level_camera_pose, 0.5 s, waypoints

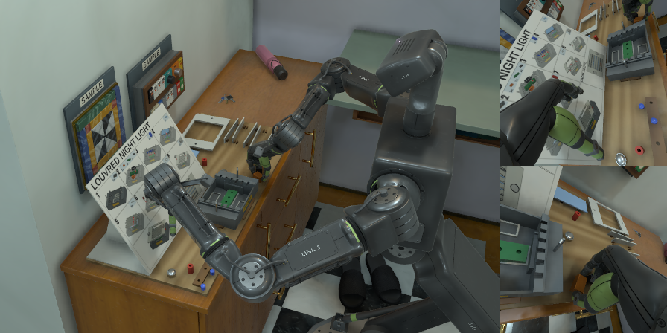R 43 1148 1472, -1 100 0, -67 0 74, 18, tips 15 24 124, 15 69 125, 6 43 74, -10 41 66, -22 39 60. L -184 1035 1152, 0 100 0, 18 0 -98, 96, tips 15 12 123, 21 -106 124, 4 -106 125, -13 -107 122, -28 -104 102. Base. Camera 1181, 1 61 80, 100 -2 0
R511787618499600500433500574018t500500500i500500500m500500500r500500500l500500500 L454759538500600500518500402096t500500500i500500500m500500500r500500500l500500500 B500500500

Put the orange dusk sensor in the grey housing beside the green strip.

R511787618499600500433500574000t501517496i502482495m500500496r500500496l502500496
